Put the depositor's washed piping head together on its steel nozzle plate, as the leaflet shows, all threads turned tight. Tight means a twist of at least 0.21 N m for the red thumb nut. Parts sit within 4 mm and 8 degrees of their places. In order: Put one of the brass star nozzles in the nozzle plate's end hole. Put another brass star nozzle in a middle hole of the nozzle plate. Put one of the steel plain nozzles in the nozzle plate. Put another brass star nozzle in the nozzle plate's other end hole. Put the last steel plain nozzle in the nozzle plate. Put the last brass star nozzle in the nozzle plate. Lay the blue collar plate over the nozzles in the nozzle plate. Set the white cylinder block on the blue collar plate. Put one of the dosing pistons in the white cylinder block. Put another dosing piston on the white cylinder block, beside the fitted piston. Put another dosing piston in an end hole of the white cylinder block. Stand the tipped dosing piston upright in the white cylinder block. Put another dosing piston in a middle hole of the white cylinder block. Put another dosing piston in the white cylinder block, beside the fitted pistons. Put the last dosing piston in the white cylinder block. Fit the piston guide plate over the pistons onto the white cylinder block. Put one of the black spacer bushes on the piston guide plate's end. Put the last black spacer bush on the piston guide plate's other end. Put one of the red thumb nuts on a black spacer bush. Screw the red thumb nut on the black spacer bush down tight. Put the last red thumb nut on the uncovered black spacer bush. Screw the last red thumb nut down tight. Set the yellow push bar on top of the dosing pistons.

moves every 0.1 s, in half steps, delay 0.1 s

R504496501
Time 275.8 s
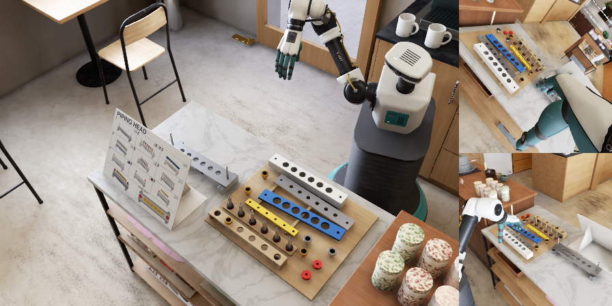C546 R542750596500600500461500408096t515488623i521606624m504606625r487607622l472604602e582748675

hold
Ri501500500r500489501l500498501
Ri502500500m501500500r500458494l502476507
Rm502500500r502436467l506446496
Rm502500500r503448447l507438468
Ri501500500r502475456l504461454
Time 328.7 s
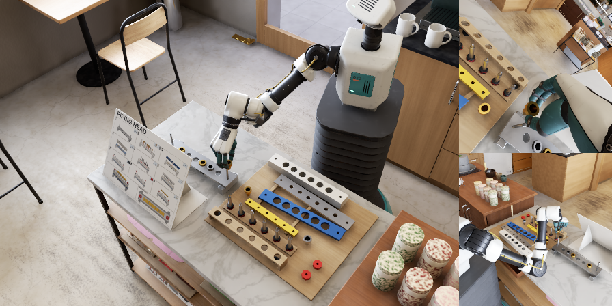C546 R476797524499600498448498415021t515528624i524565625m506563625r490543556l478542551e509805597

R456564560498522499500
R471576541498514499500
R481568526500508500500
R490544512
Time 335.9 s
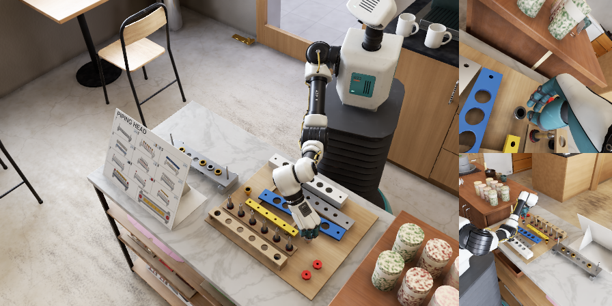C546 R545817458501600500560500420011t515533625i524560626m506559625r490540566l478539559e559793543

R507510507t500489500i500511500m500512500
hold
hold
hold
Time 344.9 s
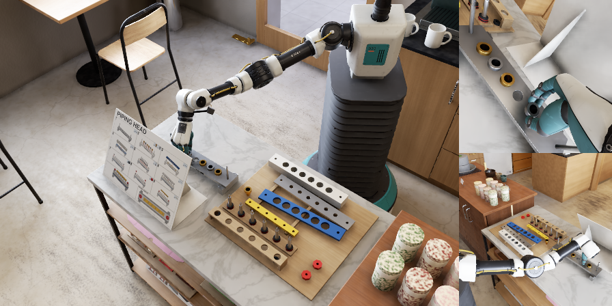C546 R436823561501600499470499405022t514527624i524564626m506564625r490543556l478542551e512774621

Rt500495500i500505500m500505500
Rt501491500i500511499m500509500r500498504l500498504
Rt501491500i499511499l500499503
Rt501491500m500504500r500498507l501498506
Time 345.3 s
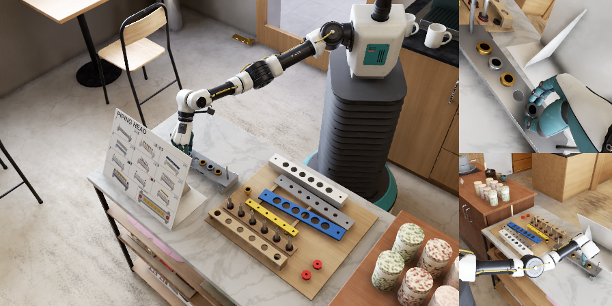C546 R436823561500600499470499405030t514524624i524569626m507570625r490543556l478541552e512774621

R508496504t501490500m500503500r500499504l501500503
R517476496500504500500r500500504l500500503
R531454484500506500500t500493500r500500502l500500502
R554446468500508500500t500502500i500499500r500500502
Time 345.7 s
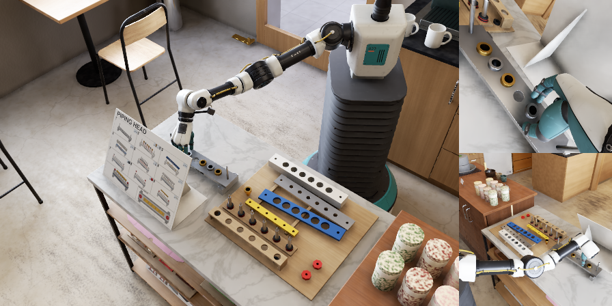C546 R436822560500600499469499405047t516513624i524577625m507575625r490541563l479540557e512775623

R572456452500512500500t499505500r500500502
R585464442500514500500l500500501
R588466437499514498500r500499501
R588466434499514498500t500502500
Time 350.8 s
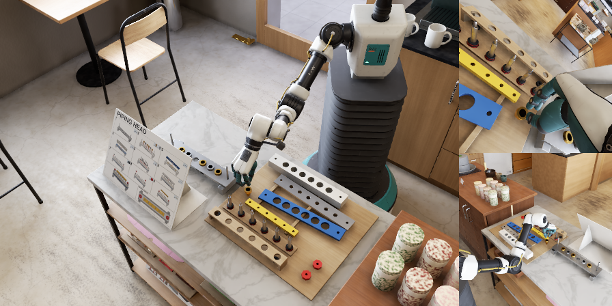C546 R495816514500600500438500421005t515534624i524550626m506558625r490540567l479539560e543800599

Rt500496500i500508500m500507500
R503494503t500483500i500523500m500518500
Rt500482500m500518500
Rm500514500
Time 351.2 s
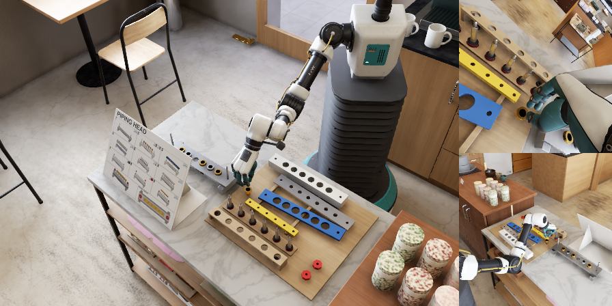C546 R495816514500600500438500421013t515531624i524558626m506562625r490540567l479539560e543800599

Ri500507499
hold
Ri500502500
hold
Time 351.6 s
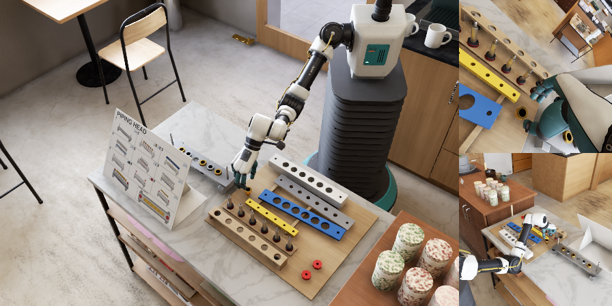C546 R495816514500600500438500421041t515518624i524574625m506575625r490540567l479539560e543800599

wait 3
R503494500
R503496500t500499500i500501500m500501500
R503510500
R501524502
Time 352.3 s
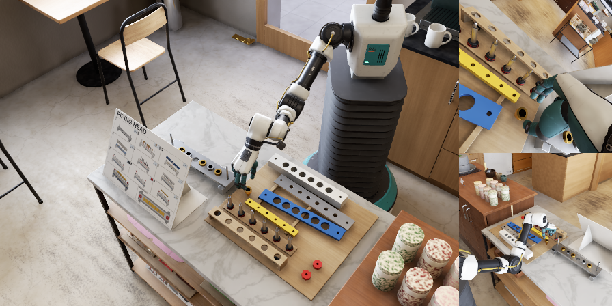C546 R495816514500600500438499421043t515518624i524576625m506576625r490540567l479539560e543800599

R501520502
hold
hold
hold
R504516502
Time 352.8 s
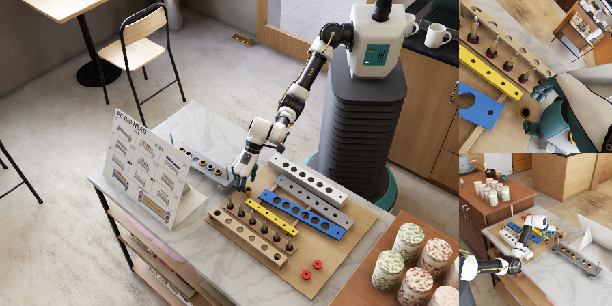C546 R495820514500600500438500421044t515517624i524576625m506577625r490540567l479539560e543801600

R505536503t500505500i500495500m500495500
R504538505
R501524502i500495500m500495500
R501510502t500504500i500494500m500495500
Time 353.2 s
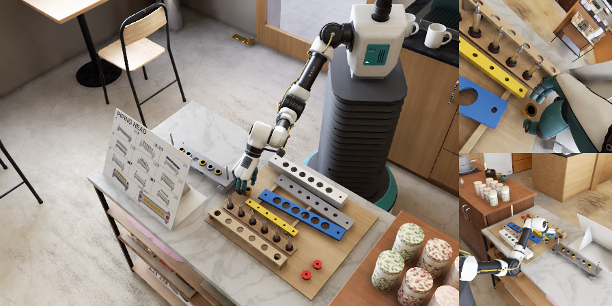C546 R495826514500600500438500421037t515520624i524572626m506573625r490540567l479539560e544804602

Ri500495500m500495500
Rt500503500i500494500m500495500
Rt500504500i500494500m500495500
Ri500494500m500495500
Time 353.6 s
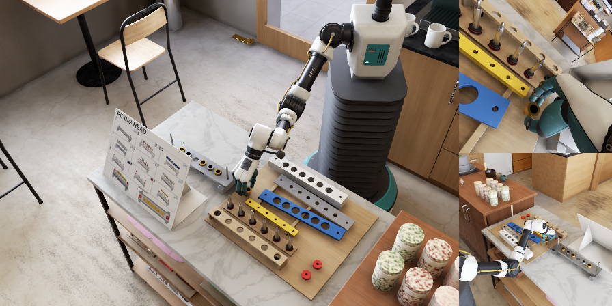C546 R495827514500600500438500421027t515524624i524566626m506567625r490540567l479539560e544804602

Rt500501500i500499500m500495500
Rt500501500i500498500m500499500
Rt500508499i499496499m500498499r500500498l500501499
R501488502t501513497i499493498m500496498r500500497l500500497
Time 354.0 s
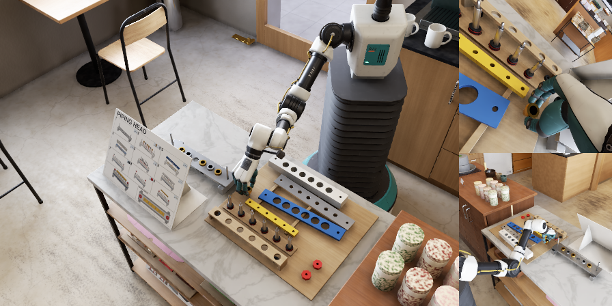C546 R495827514500600500438500421024t515524625i524564626m506563626r490540567l479539560e544804602

R501480502t501512497i499494498m500496498l501500497
R503468500t501512497i499492498m500494498r500500497l501500497
R504460502r500500497l501500497
R503452503
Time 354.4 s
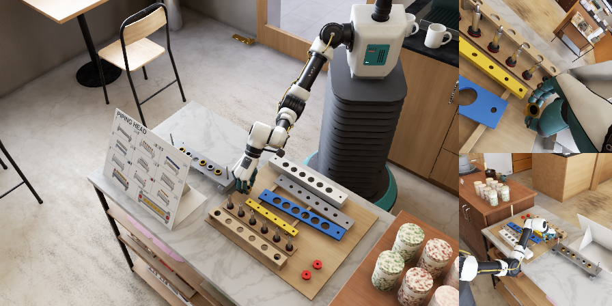C546 R495824514500600500438500421022t515526624i524563626m506564625r491540563l479539557e544803601

R503452503t501512497r500500497l500500498
R501466502t501513497r499500497l500500498
R501484502502500499500l500500498
Rr500501497l500501498
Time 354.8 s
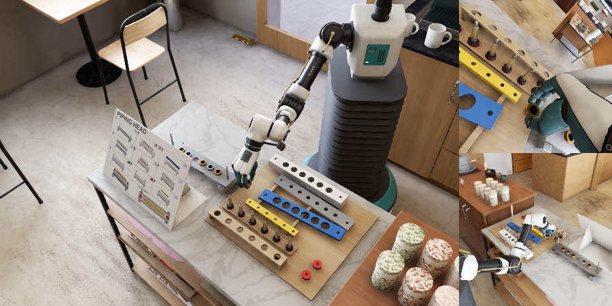C546 R495816514500600499438499421021t515526624i524562626m506563626r491540560l479539554e543801599

Rt501514497m500494498r500501498
R501492504i498491497m500493497l500501499
R487476516r500501499l500501499
R471456527t502515496
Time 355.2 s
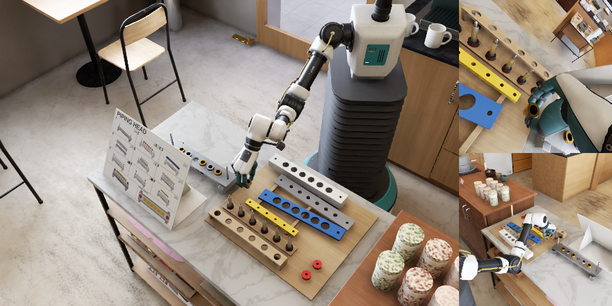C546 R495816514500600500438501421021t515526624i524562626m506563626r490540557l479540552e543800599

R456436537t502516496r500501499l500501499
R448428544r499502499
R442426549500502500500
R439432551
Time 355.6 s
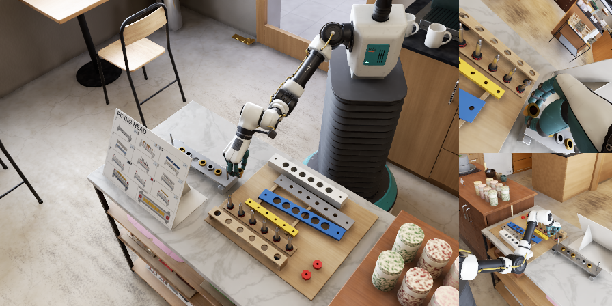C546 R486805521500600500438500421021t515526625i524562626m506563625r490542556l478541551e535795602

R434462555
R428494560
R423520564500502500500
R425528563500502500500
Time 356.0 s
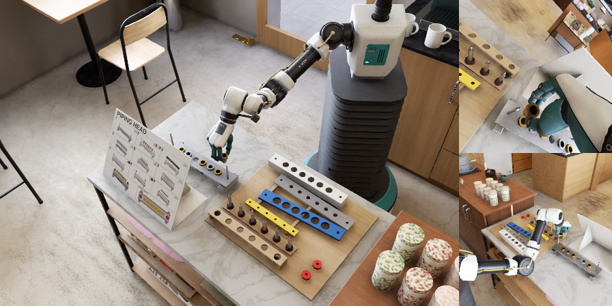C546 R472798532500600500438501422021t515526625i524562626m506563625r490543556l478542551e524788611

R428534560
R426536562500502500500
R428536560
R433536557501502502500
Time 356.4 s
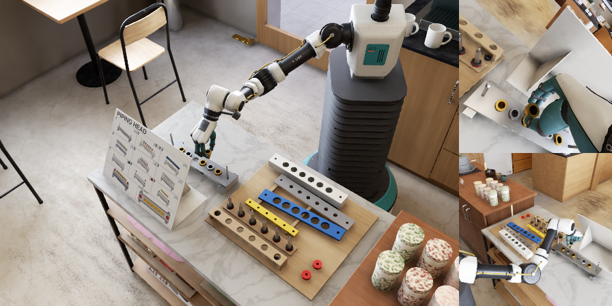C546 R456805545501600501437501423021t515526625i524562626m506563625r490543556l478542551e515785625

R448538544
R468536530
R487520516
R498504507
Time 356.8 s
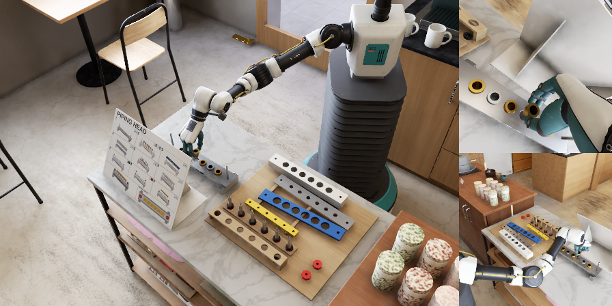C546 R444814554501600501436501423021t515526625i524562626m506563625r490543556l478542551e513782630

hold
hold
hold
hold
R504508502
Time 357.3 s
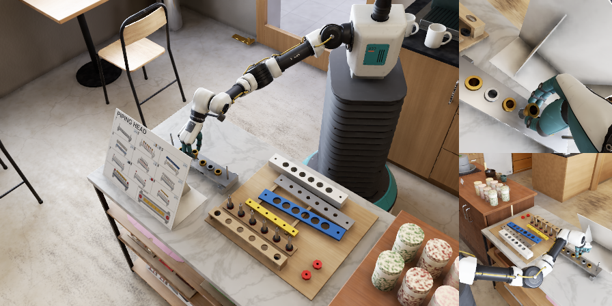C546 R443815554500600501436501423021t515526625i524562626m506563625r490543556l478542551e513783630

R504522502502502499500
R504534505
R504532502t502512497i499494498m500495498
R504524502t501504499i500498499m500498499
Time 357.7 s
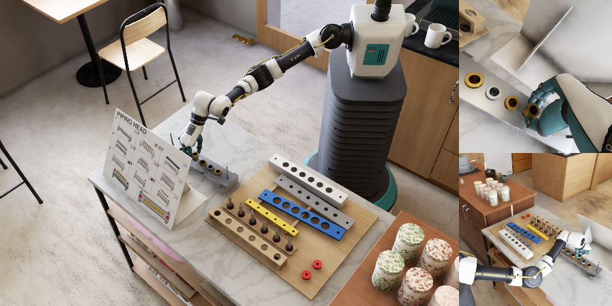C546 R443820554501600502435502424021t515526625i524562626m506563625r490543556l478542551e514784630

R503508503t500499500i500501500m500501500
R503500503t500497500i500503500m500503500
Rt500496500i500506500m500506500
Rt500493500i500513500m500510500r500500503l500500503
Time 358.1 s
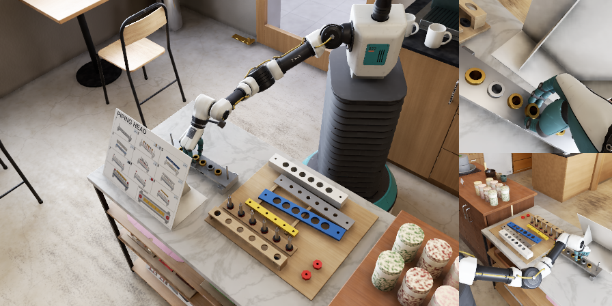C546 R443823554501600502435502424025t515523625i524563625m506564625r490543556l478542551e514786629

R503500503t500495500i500515500m500508500r500499504l500499503
Rt500499500i500514500m500506500r500498507l501498506
R507496502t500498500i499513500m500507501r500499504l500499504
R518476493t500492500i499518499m500514500r500501504l500500503
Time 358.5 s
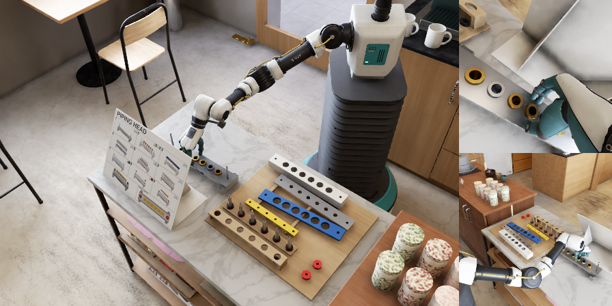C546 R443823554501600502435502424040t515518625i524574625m507573625r490541560l478540554e514786629

R534454482i499516499m499515500r500500502l500500502
R557442465500498500500i500503500m500507499r500500502
R575448455i501494501m500499500
R587454448498498501500i501492501r500499501l501500501
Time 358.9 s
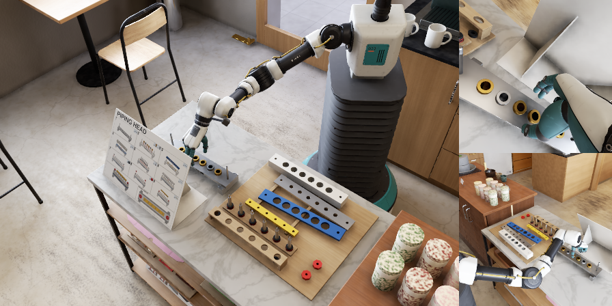C546 R450817550501600502436502423063t515511625i523592624m506587625r490541564l478540558e514786629

R588454447r500499501
R587456445500498500500m500499500
R587458442r500500501l500499501
R589468444499498498500
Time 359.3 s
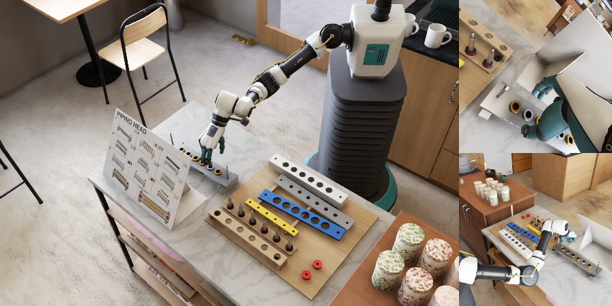C546 R467808539500600501437501423058t515510625i524584625m506584625r490540565l479540559e520790621

R591478444
R591496444500498500500
R592510441
R592518441500498500500
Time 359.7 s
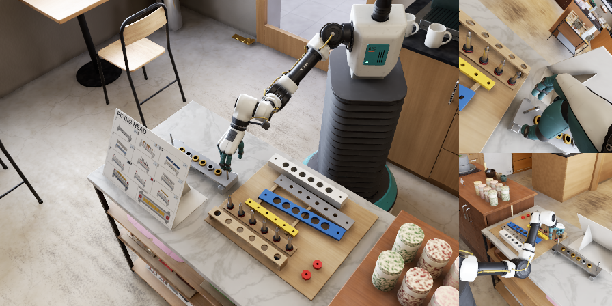C546 R486804526501600501437501422058t515510625i524584625m506584625r490540566l478539560e531796607

R590520443500496500500
R590520443
R590522443
R590522443498498501500
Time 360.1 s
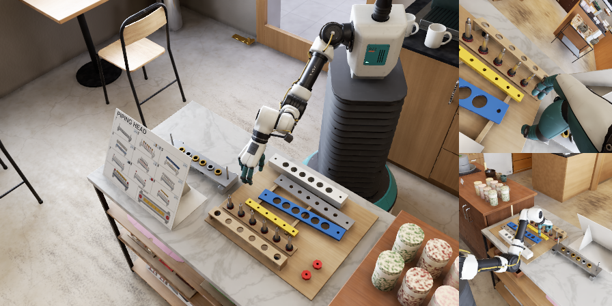C546 R504809514501600501439501421058t515510625i524584625m506584625r490540566l478539560e547800596

R590524443
R590524443
R589524444498498501500
R589526444
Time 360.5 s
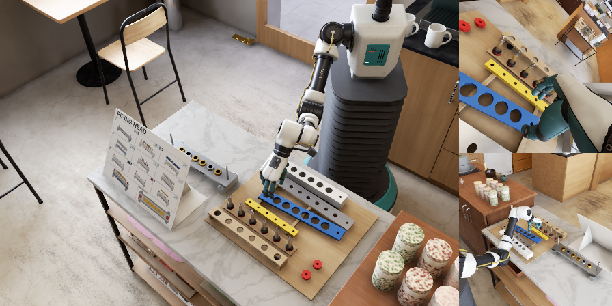C546 R523814501500600501440501420058t515510625i524584625m506584625r490540566l478539560e563801587

R581524447
R567530459499498498500
R545530473
R524522488
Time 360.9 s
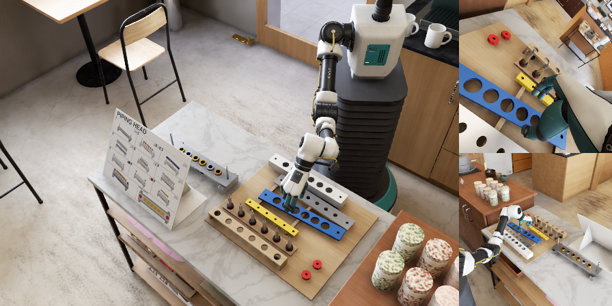C546 R539821490500600500441500419058t515510625i524584625m506584625r490540566l478539560e576798582

R510506497498500501500
hold
hold
R501512502
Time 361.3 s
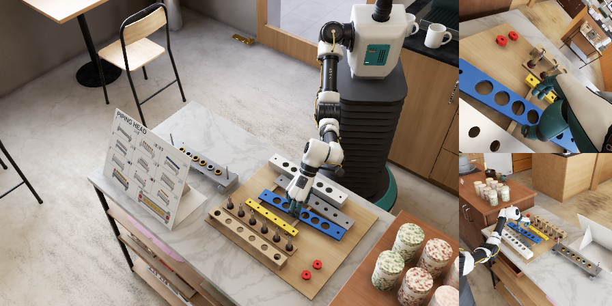C546 R542824488500600500441500419058t515510625i524584625m506584625r490540566l478539560e578798582

R500530503
R500532503
R501520502t500504500i500495500m500495500
R501510502
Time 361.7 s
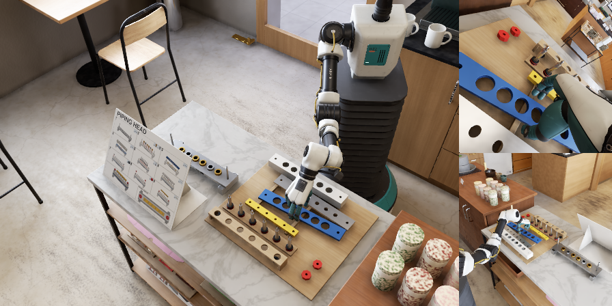C546 R542829488500600500441500419058t515510625i524584625m506584625r490540566l478539560e578800583

R503506503t500504500i500495500m500495500
Rt500504500i500495500m500495500
Rt500504500i500495500m500495500
Rt500504500i500495500m500500501
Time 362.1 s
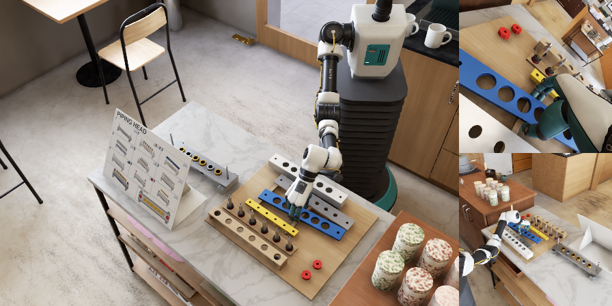C546 R542831488500600500441500419049t515514625i524578625m506578625r490540566l478539560e578801583

Ri500499500m500499500
Rt500509499i500497500m500496499r500500498l501501498
Rt501515497i499494499m500493497r500500497
Rt501516497i499493499m500492498l501500497
Rt501517497i499491499m500491498r500500497l501500497
R501490502r500500497
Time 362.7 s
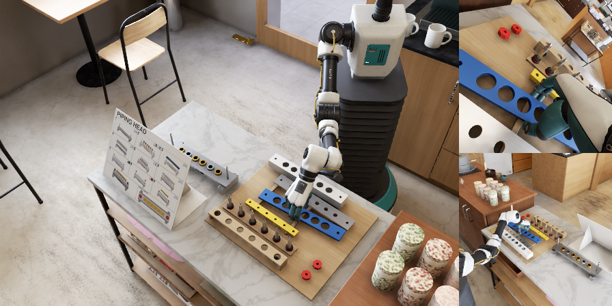C546 R542831488500600499441500419045t515516624i524577625m506577625r490540564l479540558e578801583

R501482502l500500498
R501468502r500500497l500500498
R503458503
R503448503r500501497l500501498
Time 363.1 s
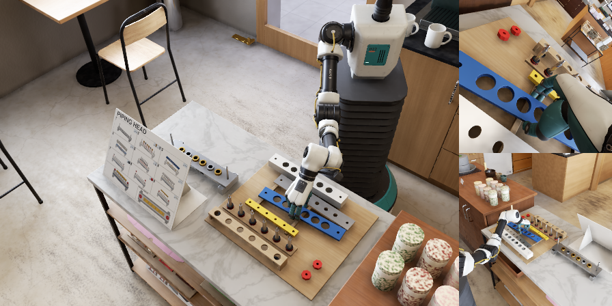C546 R542829488500600500441500419045t515516624i524576626m507576625r490540561l479539555e578800583

R503448500
R503464500
Rr500501498l500501498
hold
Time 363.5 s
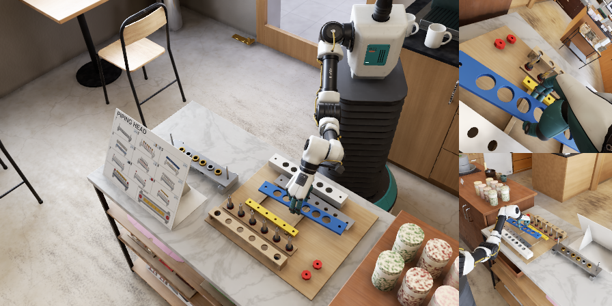C546 R542820488500600500441500419045t515516624i524576626m507576625r490541558l479540553e578797581

hold
R480480517r499501499l500501499
R455464533
R433450548500502500500
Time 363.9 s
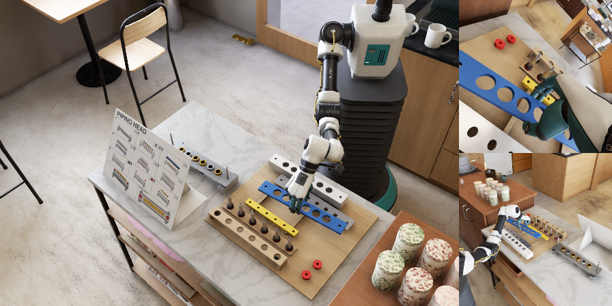C546 R541819489500600500441500419045t515516624i524576626m507576625r490542556l478541551e577798581

R424444556
R420442557500502500500
R421444556
R418448558500502500500
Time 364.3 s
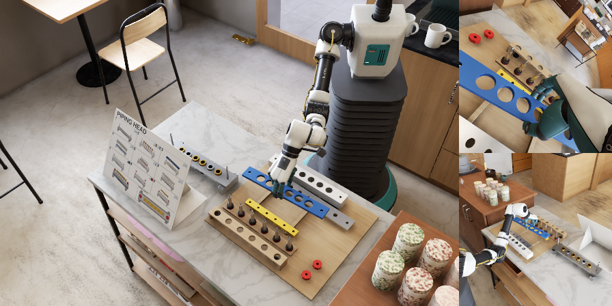C546 R525809499500600499440500420045t515516624i524576626m507576625r490542556l478542551e565799585

R418458558
R415472561499502498500
R411482562
R408488564500502500500
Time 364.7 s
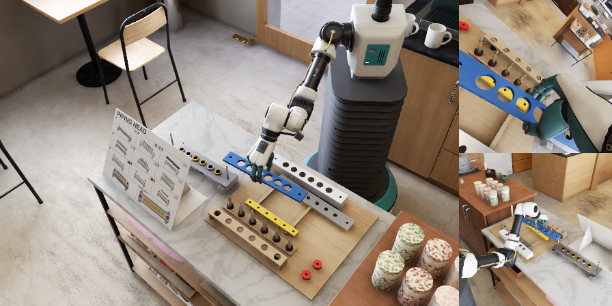C546 R507801511500600499439499421045t515516624i524576626m507576625r490542556l478542551e549797592

R411490565500502500500
R412490563
R411490565498502501500
R409494566
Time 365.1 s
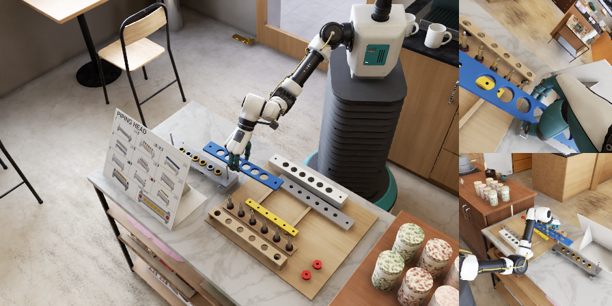C546 R488800524501600499438499421045t515516624i524576626m507576625r490542556l478542551e532795605

R409494563499502498500
R411494562499502498500
R412494563
R411498565498502501500
